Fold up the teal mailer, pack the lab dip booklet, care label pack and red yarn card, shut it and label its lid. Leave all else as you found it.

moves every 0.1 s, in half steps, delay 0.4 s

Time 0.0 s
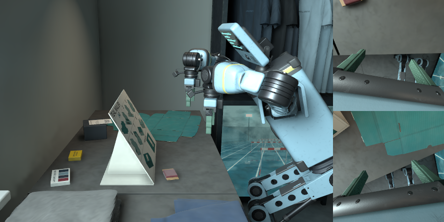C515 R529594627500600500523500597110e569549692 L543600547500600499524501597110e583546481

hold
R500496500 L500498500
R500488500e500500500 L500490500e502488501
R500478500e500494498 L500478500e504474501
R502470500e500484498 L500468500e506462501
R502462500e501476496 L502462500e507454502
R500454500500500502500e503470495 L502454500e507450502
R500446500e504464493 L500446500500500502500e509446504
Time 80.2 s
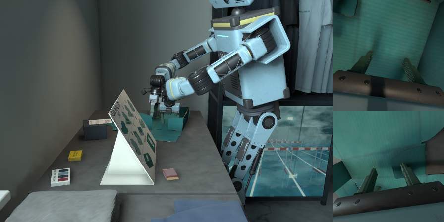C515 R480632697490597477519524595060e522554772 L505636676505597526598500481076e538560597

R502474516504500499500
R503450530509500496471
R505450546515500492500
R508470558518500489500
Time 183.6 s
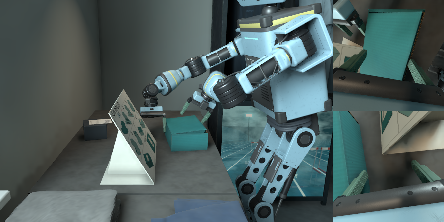C515 R483629616508586449401500485109e540554682 L529609613451585519587547512104e556558526

L492474500
L490472500
L489470498
L487468499
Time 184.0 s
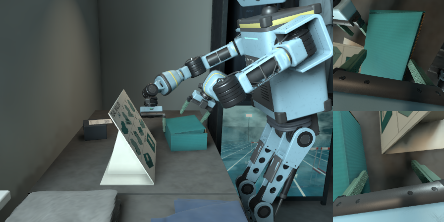C515 R482629616508586449401500485109e540554682 L529607613452585519587547512104e555556526

L487468499
L489470498
L487470499
L487472499
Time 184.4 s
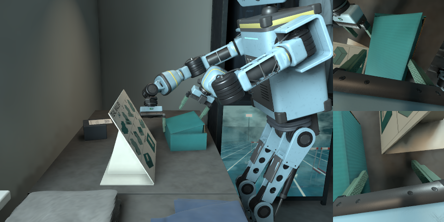C515 R482629616508586449401500485109e540554681 L527601613452586519588547512104e554553525

L489474498
L489486498
L494496499
hold
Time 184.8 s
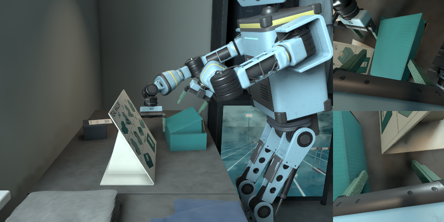C515 R483629616508586449401500485109e540554681 L525594613452586519588547512104e552550525

hold
hold
hold
hold
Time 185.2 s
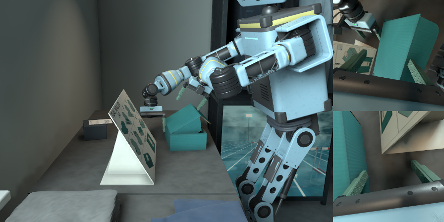C515 R483629616508586449401500485109e540554681 L524591613452586519588546512104e552549525

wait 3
L506490501
R499496504 L515476503
R488468534500504500500e495478538 L521462503
R479438567502512500460e495460573 L523454503502500500476
R487430592504524499460e506454610 L523446494505498495500
R506438599506536499460 L522442482513496487500
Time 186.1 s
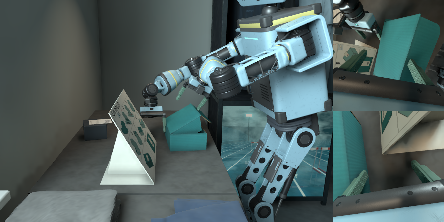C515 R483629616508586449401500484109e540554682 L526589613452585519587547512104e551548526

R523448603510550498460 L523458459528490473500
R534452599510558498460 L520476438542486459500
R547468583509562494460 L518492430546484454500
R553480565508564492460 L517498436545484456466
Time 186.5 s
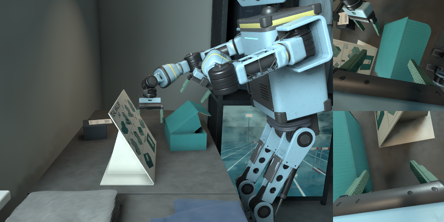C515 R480617631501587451400500498088e541545703 L530579612454586522589544514104e550545523

R560492551510566491460e547496557 L517504442545484456500e588516405
R562498545510570489500e547518542 L516510449548484453500
R567504537509572487500e538518530 L515516451550484453500
R572508532507574488500 L513520452550484451500
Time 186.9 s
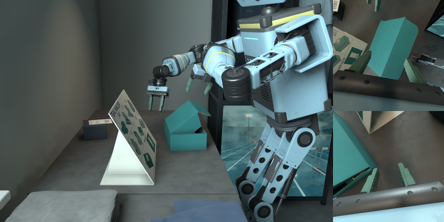C515 R489608652482591463411501546026e551537726 L535574598478585547594505534066e565549501

R579510528507576488500 L513522454550482451500
R586512524506576484500 L512522456552482450500
R570512516503560487500 L510528465552482450500
R534506506501530494500 L507538480552482450500
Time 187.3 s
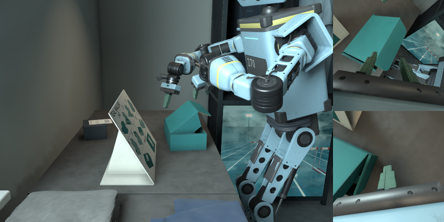C515 R502608660474594480442501581000e560539734 L538576588496570571585465539056e585553485

L504548493552482450500
R500502500 L502554501552482450500
L501544504541486463500
L501522504521494483500
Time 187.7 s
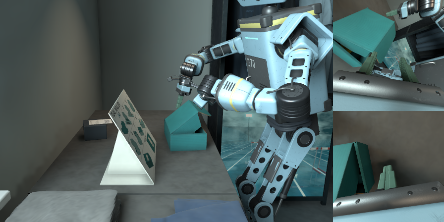C515 R517610665476597496486500599000e563542736 L541582579504538593560425528056e601560482

hold
hold
hold
L509510504502488501476
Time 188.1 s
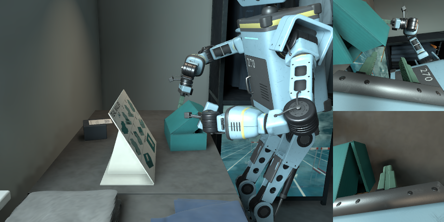C515 R518610665476597496487501599000e563542736 L541592579500505600531405504056e607572489

L517518510507478502500
L521520518509476502500
L514514523509480502500
L505508530e513516513
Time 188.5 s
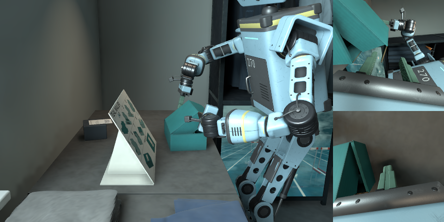C515 R517610665476597496487501599000e563542736 L542593580496503600531405504053e609572489

L495502532e490510511
L492500533
L495500532
L499498521
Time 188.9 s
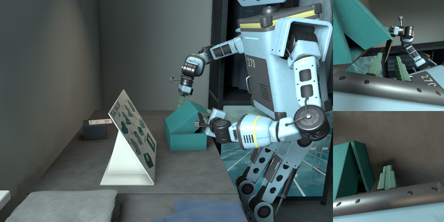C515 R518610665476597496487501599000e563542736 L545596585483498599532405503032e617577492

hold
hold
L500502498500500500468
hold
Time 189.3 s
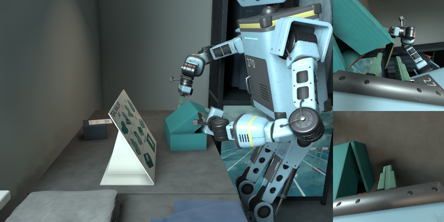C515 R518610665476597496487501599000e563542736 L544596591483498599532405503032e614579494

L500500500
hold
hold
hold
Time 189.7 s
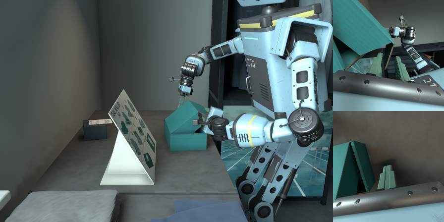C515 R518610665476597496487501599000e563542736 L544596591483498599532405503016e614579494

hold
hold
hold
hold
L489480498503500479500
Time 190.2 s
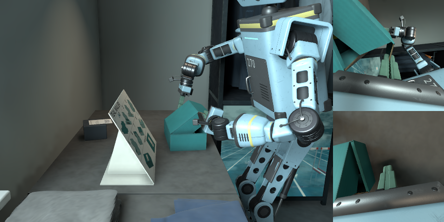C515 R518610665476597496487501599000e563542736 L544596591483498599532405504002e614579494

L479460499506500455500
L475454498506500447500
L475456498506500447500
L470456497506500449500
L468458495506502449500e465474490
L464458496506502447500
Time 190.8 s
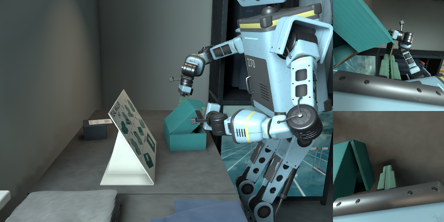C515 R518610665476597496487500599000e563542736 L540590590482500598507400501002e610574490

L460460497506500447500e462478495
L458466496506500447500e463484501
R505498497500500502500 L455468494506500447500e460482504
R530498480503502505500 L452470495506500449500e461484507
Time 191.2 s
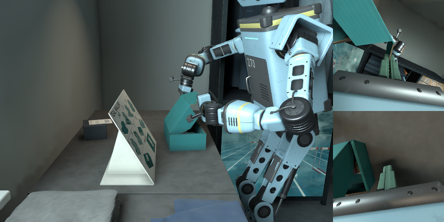C515 R518610665476597496487500599000e563542736 L533580589483503598468405497002e601567487

R557502462506504509500 L452474495506500449500e460486512
R556502443507504513500 L450476496506500449500e460488514
R543502432507506513500e462536443 L452480495505500453500e465494517
R527508424507506513500e453542425 L468488497503500470500e481500513
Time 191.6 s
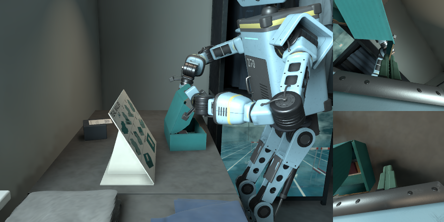C515 R520610663475597498487499599000e563543735 L523573588484505599434425493002e593564488

R512510421507506513500e455542414
R507512420509504510500
R504508425507504511500
R503506454 L502500500502500500500
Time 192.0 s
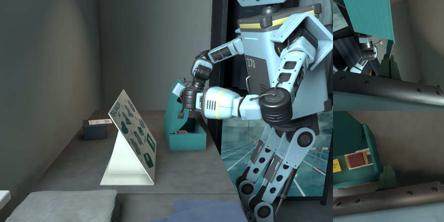C515 R530610649465594504491493599000e556551724 L514569587486506599414449491002e585562491

R501502485
R500500500500500500500 L500498502
hold
hold
